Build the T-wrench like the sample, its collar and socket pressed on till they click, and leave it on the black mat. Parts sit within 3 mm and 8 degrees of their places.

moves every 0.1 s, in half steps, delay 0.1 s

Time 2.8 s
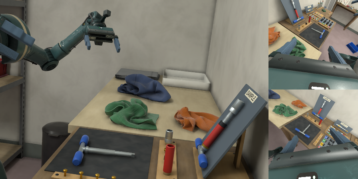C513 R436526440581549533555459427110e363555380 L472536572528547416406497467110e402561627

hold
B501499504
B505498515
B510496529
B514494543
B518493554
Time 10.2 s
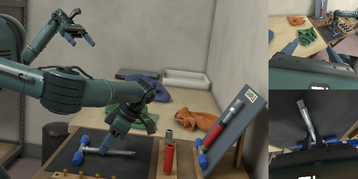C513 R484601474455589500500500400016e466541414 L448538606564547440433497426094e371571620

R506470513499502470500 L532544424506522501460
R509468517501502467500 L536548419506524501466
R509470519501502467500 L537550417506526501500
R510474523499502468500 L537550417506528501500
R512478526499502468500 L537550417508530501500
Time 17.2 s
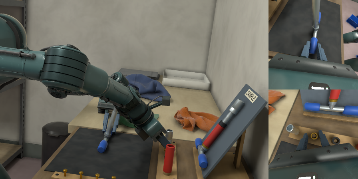C513 R536599486566572522532500405038e466530413 L487600513494567426400500508023e426582589

hold
R500500500500500500462
hold
hold
hold
hold
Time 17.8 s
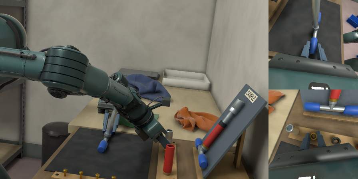C513 R536599486566572522532500405023e466530413 L487600513494567426400500508023e426582589

hold
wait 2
R498472500501504504500
R494444501499508506500e499458504
R481424507498514512500e498440512
R466418516499520518500
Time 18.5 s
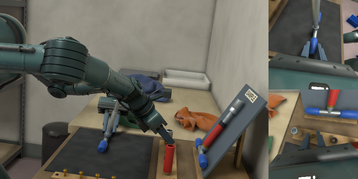C513 R535591486564574519528500404023e466526414 L487600513494567426400500508023e426582589

R451416524499520518500
R437424526498518514500
R427432526500514510500
R423438525500510510500
R422444519499510508500
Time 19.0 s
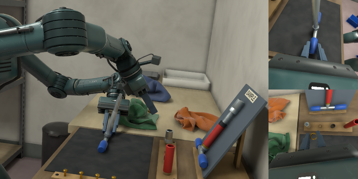C513 R519570492556582509511503401023e464512418 L487600513494567426400500508023e426582589

R425452514499508506500e487458508
R437464510499506506500
R455476507
R476488504500502502500
hold
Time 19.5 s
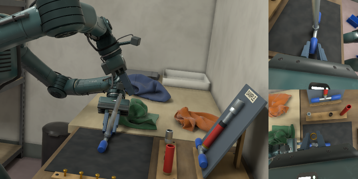C513 R502559496552585505506503400023e461502419 L487600513495567426400500508023e426582589

R500500500
hold
R500500500
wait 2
R485498507
R471498511
R473504508
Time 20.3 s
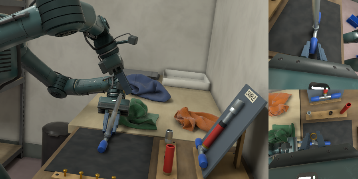C513 R500559497552585505505503400023e461502420 L487600513494567426400500508023e426582589

R481512505
R488524502
R490534502
R490544502
R488550502
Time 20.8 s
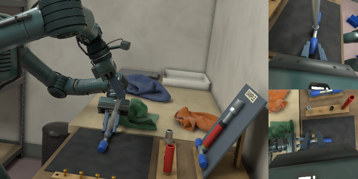C513 R495565498552585505505503400023e462503421 L487600513494567426400500508023e426582589

R490544502e507514507
R492536501e505508507
R494530499
R494526499
R496516501
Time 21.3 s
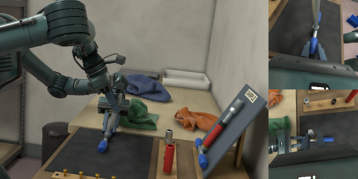C513 R493575498552585505505503400023e464507423 L487600513494567426400500508023e426582589

hold
R500500500
hold
R500502500
R496518501
R492534501
R490548502
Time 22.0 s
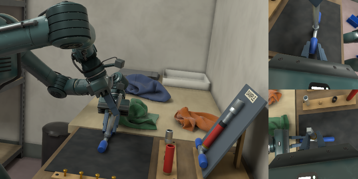C513 R492578498552585505505503400023e465509423 L487600513494567426400500507023e426582589

R488556502
R488550502
R490542502e506518511
R492532501
R494526501
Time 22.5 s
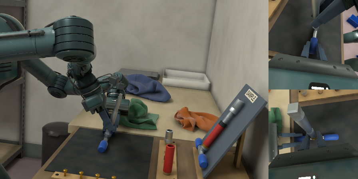C513 R489592498552585505505503400023e467516426 L487600513495567426400500507023e426582590

R496516501
hold
hold
R500502500500500502523
R498500500
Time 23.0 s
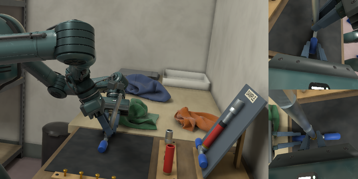C513 R489595498553585505505503400023e468517427 L487600513495567426400500507023e426582590

R485492494
R471480486
R468470477500498500500
R474464464498498502500
R494460448498498502500e477468443
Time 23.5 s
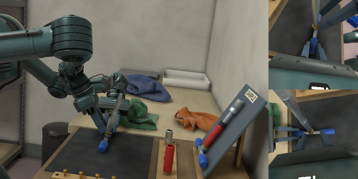C513 R483590495552585506506503400046e467515424 L487600513495567426400500507023e426582590

R516460439498498502500
R538462433498498502500
R555468428498498502500
R568472430498498502500
R572478434498498502500e464498441
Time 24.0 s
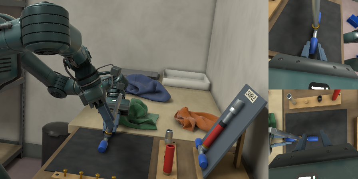C513 R492580477550587505508502400046e458510404 L487600513495567426400500507023e426582590

R577482435498498502500
R581486438498498502500
R584492442498498502500
R582496444500496502500
R581500448
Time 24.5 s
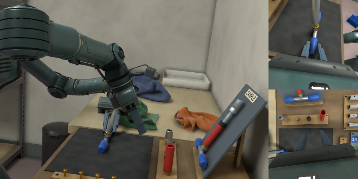C513 R514576459547588506510501401046e451512393 L487600513495567426400500507023e426582590

R574506458498498502500e510508509
R558510472496496503500e512504514
R542514483
R521510491
R506502499500500500500
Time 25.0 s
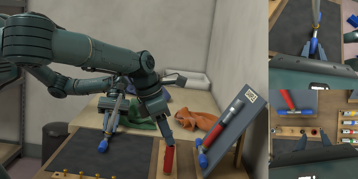C513 R530578450545589506513500401046e453515394 L487600513495567426400500507023e426582590

R500500500
hold
hold
hold
R504518499500500500492
R508536501
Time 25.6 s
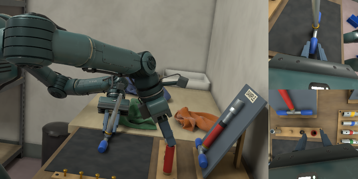C513 R530579450545589506513500401046e454515394 L487600513495567426400500507023e426582590

R508538501498500500500
R506528501
R504516499
hold
hold
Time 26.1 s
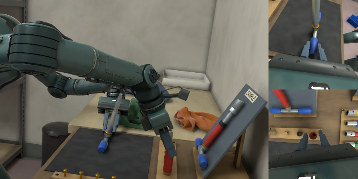C513 R532586450545589505513499401038e456519396 L487600513495567426400500507023e426582590

hold
R500500500500500500462
hold
hold
hold
hold
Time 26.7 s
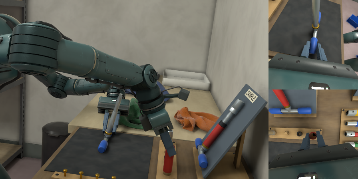C513 R532586450545589505513499401022e456519396 L487600513495567426400500507023e426582590

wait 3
R500470502
R498440502502498502500
R492424513503496506500
R484422527503492508500e495464509
R473424549502490510500
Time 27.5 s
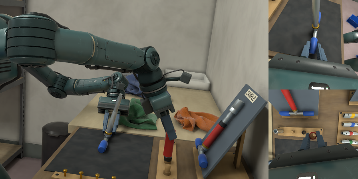C513 R531573453542590508515501401022e454515396 L487600513495567426400500507023e426582590

R464432567502492514500
R456446580504492513500
R453458587504490512500
R452464589504490512500
R454466589504492512500
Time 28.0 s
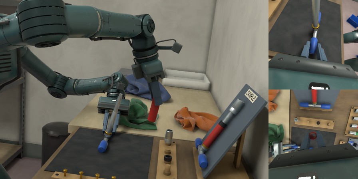C513 R520557473531594514524506403022e457506404 L487600513495567426400500507023e426582589

R457466584503494508500e510472551
R462466579503496506500
R472470563503496506500
R481478546
R492488524
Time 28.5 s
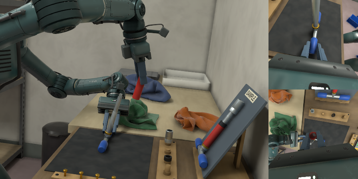C513 R510549494524596517528510405022e460500418 L487600513495567426400500507023e426582589

R497496507
R500500498500500502500
hold
R500500500
hold
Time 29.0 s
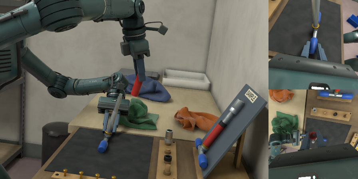C513 R509548496523596518528511405022e460499420 L487600513495567426400500507023e426582589

hold
R482498501
R462494504
R456492505
R460496504
R470510503
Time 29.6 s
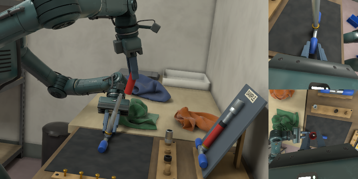C513 R502547496523596518528511405022e459498418 L487600513495567426400500507023e426582589

R482524503
R488542502
R490552500
R490552500
R490546500
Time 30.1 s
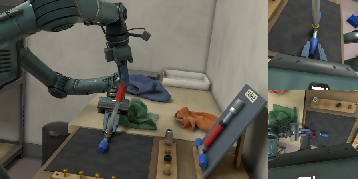C513 R497555497523596518528511405022e459500416 L487600513495567426400500507023e426582589

R490540500500500500500e502504498
R492534499e502504500
R496518499
hold
hold
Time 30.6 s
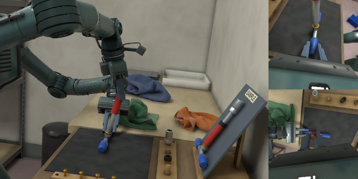C513 R495564497523596518528512405022e460502416 L487600513495567426400500507023e426582589

R496516501496498501500
R494532503492498501500
R493540505
R490542504
R490544502
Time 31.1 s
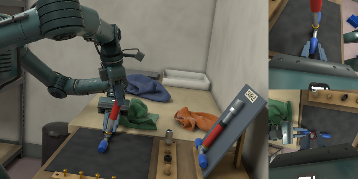C513 R494570498523596515529508405022e462504418 L487600513495567426400500507023e426582589

R492540501
R492536501
R494528501
R496516501
hold
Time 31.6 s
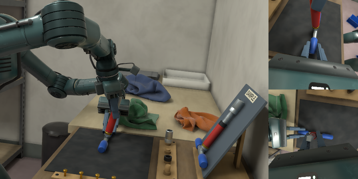C513 R491581498523596515529508405022e463508419 L487600513495567426400500507023e426582589

hold
R500504500500500500524
R502500502
R517490505
R536476508500500498500
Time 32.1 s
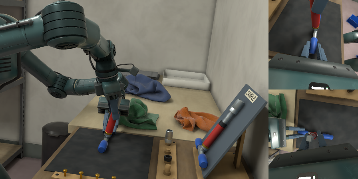C513 R491581498523596515529508404032e463508419 L487600513495567426400500507023e426582589

R555468503499500496500
R570464497501500494500
R578472479501500492500e498496498
R578484459498500490500
R573500439500500490500
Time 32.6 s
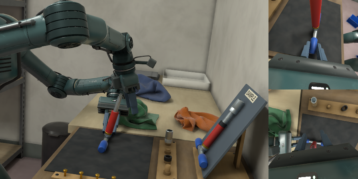C513 R507573497527595515529507405046e464507421 L487600513495567426400500507023e426582589

R567516426500500490500
R558532420498500490500
R550544421498500488500
R545554426500500488500
R541556439500500488500
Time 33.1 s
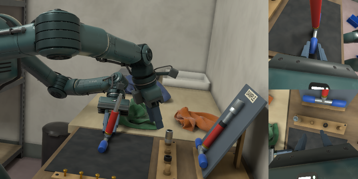C513 R525579477536592514530503405046e462514410 L487600513495567426400500507023e426583590

R536550460498500490500
R529538479499500492500
R515520492
hold
R500500500
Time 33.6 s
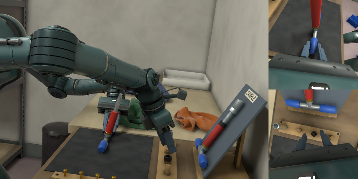C513 R533591468543589514530500405046e462521406 L487600513495567426400500507023e426582590

hold
hold
R505518503500500498492e503502506
R507536505e508510513
R507538503
R506528501
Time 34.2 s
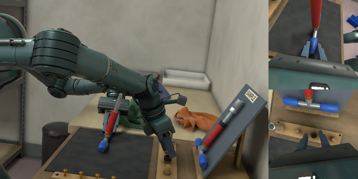C513 R534596468544589513530500405038e463522407 L487600513495567426400500507023e426582589

R504514501
hold
hold
R500500500500500500462
hold
hold
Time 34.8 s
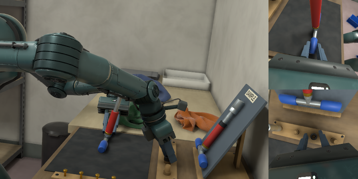C513 R535598468544589513530500405033e463524409 L487600513495567426400500507023e426582589

hold
hold
hold
R496470501501500504500
R493438505501500506500
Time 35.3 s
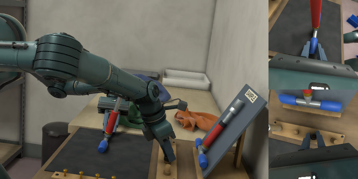C513 R535598468543589513530500405022e463524409 L487600513495567426400500507023e426582589

R479420520504500510500
R463418536504500513500
R450422553505502515500
R440434565505502515500e498458523
R434444565504500513500
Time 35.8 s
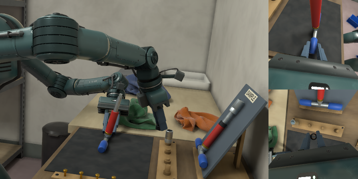C513 R525577478534593517529507404022e462515409 L487600513495567426400500507023e426582589

R430448566504500512500
R433450562504500510500
R438450555503500508500
R450456543
R464468530501500504500
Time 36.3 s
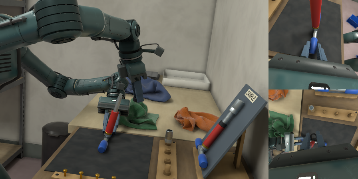C513 R507562494526595520528512405022e461505415 L487600513495567426400500507023e426582589

R482484515
hold
R500498500
hold
hold
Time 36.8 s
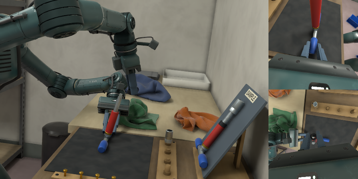C513 R504559497524595520527513405022e461502418 L487600513495567426400500507023e426582589

hold
R486498500
R470498501
R468498501
R474502502500502500500
R482512503
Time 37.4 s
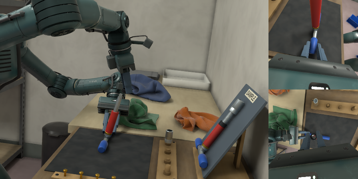C513 R499558497525595520527513405022e460501416 L487600513495567426400500507023e426582589

R488522502500500500500
R492526499
R494526499e500500498
R496516499e500498500
hold
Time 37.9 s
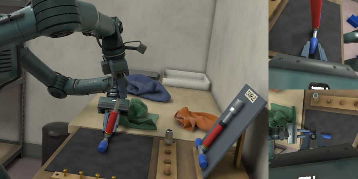C513 R496564498525595520527513405022e460502416 L487600513495567426400500507023e426582589

hold
hold
R498516500494498501500
R494534501490498500500
R492542501492498499500
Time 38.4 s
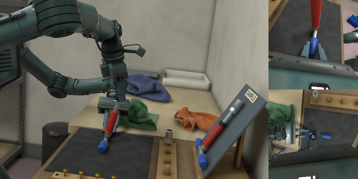C513 R495567498524595517528510404022e460502417 L487600513495567426400500507023e426582589

R490538502
R492530501
R494524501
R496520501
R494524501
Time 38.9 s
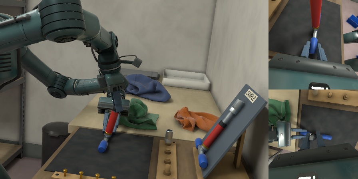C513 R494574498525595515528508404022e462505419 L487600513495567426400500507023e426582589

R494532499
R492540499499500504500
R492536499
hold
hold
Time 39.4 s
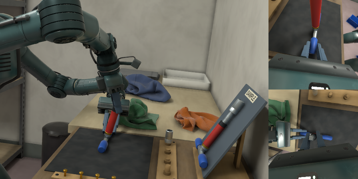C513 R493575498527595516528508404022e462505419 L487600513495567426400500507023e426582589

R496516501
R500502500
R500496500
R500494500
R500492500
